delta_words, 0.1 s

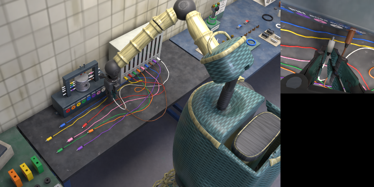R -69 1429 1259, -3 100 3, 73 0 68, 12. Base. Camera 2312, 5 74 67, 100 -7 0

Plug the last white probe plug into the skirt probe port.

R left 10 away 9 tipnear 1 cw 1 tipright 1 close 12 B500500500
